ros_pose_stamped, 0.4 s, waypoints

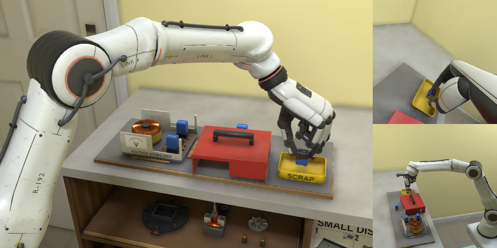R 562 -469 925, -1 0 -100, -5 -100 0, 10, tips 22 44 176, 22 88 178, 9 64 89, -15 61 79, -31 60 72. Camera -299 -429 1462, 84 24 -48, 25 -97 -4
pose: {position: {x: 0.5624, y: -0.4692, z: 0.9253}, orientation: {x: -1.000, y: 0.025, z: 0.003, w: 0.002}}
gripper: {position: 0.0101}
thumb: {thumb_x: 0.0221, thumb_y: 0.0444, thumb_z: 0.1760}
index: {index_x: 0.0218, index_y: 0.0876, index_z: 0.1779}
middle: {middle_x: 0.0094, middle_y: 0.0638, middle_z: 0.0890}
ring: {ring_x: -0.0147, ring_y: 0.0607, ring_z: 0.0794}
little: {little_x: -0.0313, little_y: 0.0596, little_z: 0.0724}

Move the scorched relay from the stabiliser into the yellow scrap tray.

pose: {position: {x: 0.5618, y: -0.4689, z: 0.9111}, orientation: {x: -1.000, y: 0.024, z: 0.002, w: 0.001}}
gripper: {position: 0.0000}
thumb: {thumb_x: 0.0234, thumb_y: 0.0536, thumb_z: 0.1731}
index: {index_x: 0.0229, index_y: 0.0764, index_z: 0.1748}
middle: {middle_x: 0.0093, middle_y: 0.0639, middle_z: 0.0890}
ring: {ring_x: -0.0142, ring_y: 0.0605, ring_z: 0.0798}
little: {little_x: -0.0307, little_y: 0.0595, little_z: 0.0724}
